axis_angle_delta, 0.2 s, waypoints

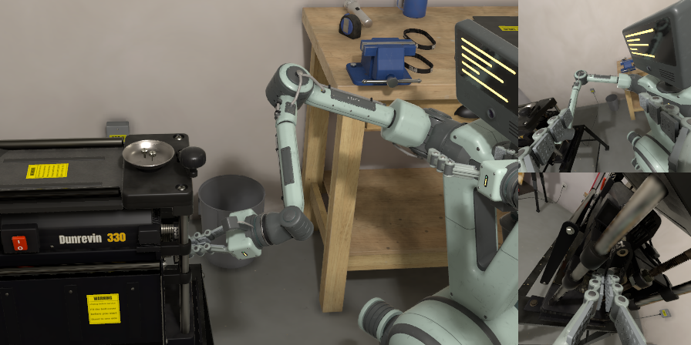R 683 -317 234, 57 -71 -41, -56 -70 43, 3. L 380 81 542, -37 -90 -22, -91 40 -8, 116. Camera 1396 752 1214, -55 -65 -53, -78 63 4

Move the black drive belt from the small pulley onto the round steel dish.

right position: 0.2 0.4 0.0; rotation: 0.85 -0.52 0.07 12.8; gripper: 0.0
left position: -0.1 0.0 0.1
